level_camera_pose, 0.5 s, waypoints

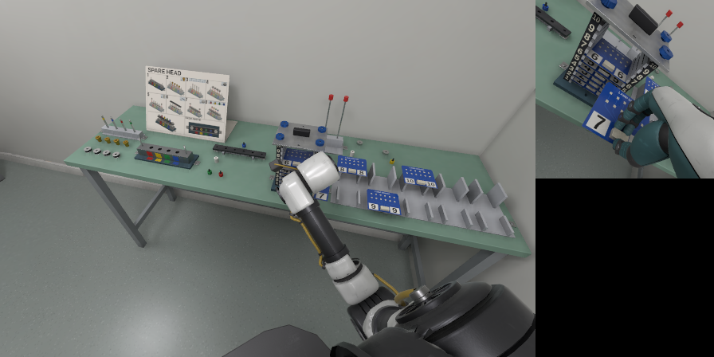R 131 554 488, 2 100 5, 29 -5 96, 9, tips 14 34 124, 23 58 125, 6 58 125, -10 42 56, -22 41 51. Base. Head -28 45. Camera 713, 0 72 70, 100 0 0
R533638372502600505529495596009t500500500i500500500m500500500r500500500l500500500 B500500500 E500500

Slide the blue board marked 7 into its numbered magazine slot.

R534638371501600505529495596000t501514496i499494498m500494497 B526523531
